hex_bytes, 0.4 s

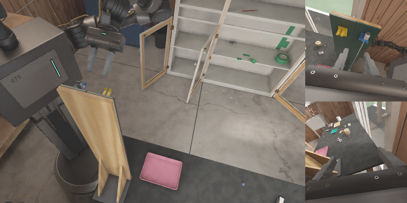R -455 898 42, 87 36 -33, -39 11 -92, 110. L -158 430 434, -23 56 -80, -97 -4 25, 40. Base. Camera 1171, 2 81 59, 100 -3 0

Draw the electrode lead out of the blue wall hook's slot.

8008008008008008000009998AD7838A77D17E1A1C800800800
